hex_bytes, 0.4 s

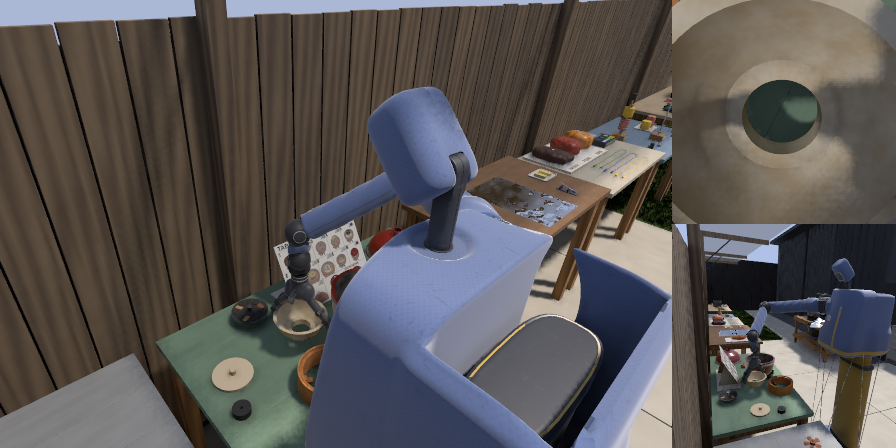R -93 1098 1168, 0 100 0, -91 1 40, 152, tips 0 -110 164, 15 106 168, -15 107 168. Base. Camera 1211, 2 51 86, 100 -3 0

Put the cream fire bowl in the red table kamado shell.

8008037E3800800800000800800800800800800800800800800800800
